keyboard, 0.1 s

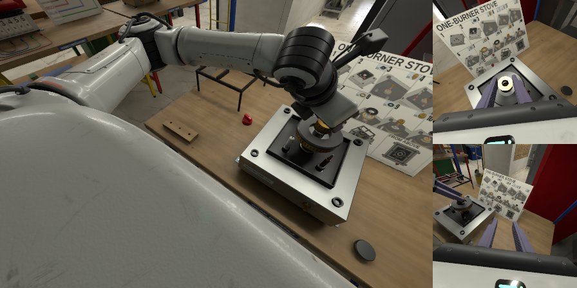R 503 190 17, 15 56 82, 98 1 -19, 42. L 283 298 291, 65 72 26, 37 0 -93, 41. Base. Camera 1303, 0 81 59, 100 0 0

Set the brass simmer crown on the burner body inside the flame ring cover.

L> f2 x10
